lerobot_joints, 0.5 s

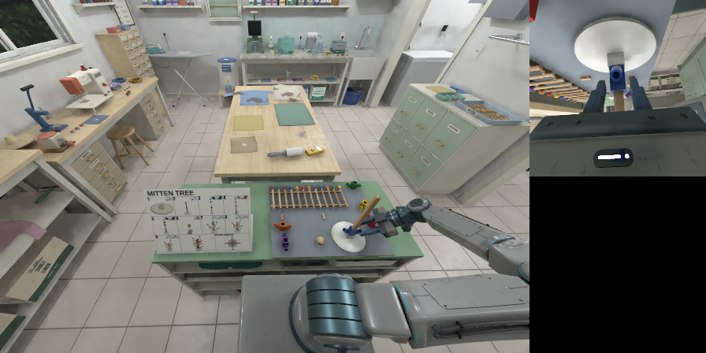R joints 95 72 59 101 -27 66 -112, 368 -272 895, 6 68 -73, -100 9 1, 37. Torso joints 592. Base. Camera 4 149 1604, 69 -1 -72, -1 -100 0
{"j1.pos": 95.2, "j2.pos": 72.2, "j3.pos": 58.9, "j4.pos": 101.0, "j5.pos": -27.2, "j6.pos": 65.9, "j7.pos": -112.1, "grip.pos": 33, "t1.pos": 591.8, "forward.pos": 0.0, "left.pos": 0.0, "turn_left.pos": 0.0}

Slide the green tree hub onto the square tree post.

{"j1.pos": 92.5, "j2.pos": 61.4, "j3.pos": 56.8, "j4.pos": 102.6, "j5.pos": -21.1, "j6.pos": 41.9, "j7.pos": -87.1, "grip.pos": 33, "t1.pos": 591.7, "forward.pos": 0.0, "left.pos": 0.0, "turn_left.pos": 0.0}
